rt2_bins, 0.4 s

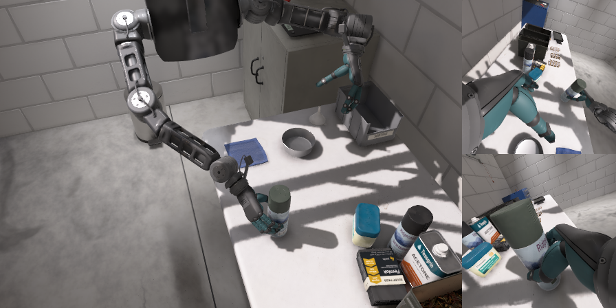R 769 82 77, 25 78 -58, 95 -30 0, 57, tips 17 11 125, 20 83 125, 4 85 125, -13 82 122. L 556 323 323, 5 -69 -72, -90 -34 26, 96, tips 15 12 123, 21 -106 124, 4 -106 125, -13 -107 122. Base. Camera 1335 -189 1029, -66 15 -73, 27 96 -4

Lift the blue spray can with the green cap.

0 108 133 164 130 127 153 142 128 128 128 128 128 128 128 128 128 128 127 128 155 88 127 115 103 112 0 128 128 128 128 128 128 128 128 128 128 128 128 128 128 128
